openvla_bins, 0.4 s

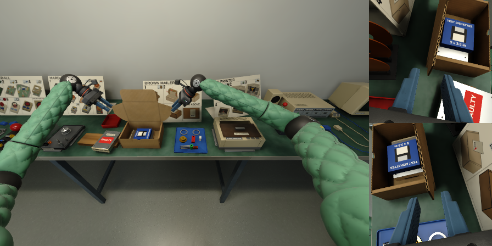R -65 -92 772, -67 57 48, 0 -64 77, 30. L -458 -93 773, 67 57 48, 0 65 -76, 30. Base. Head 0 40. Camera 626, 0 -76 -65

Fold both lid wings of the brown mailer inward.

106 146 143 128 128 128 69 148 145 143 128 128 128 70 128 128 128 128 128
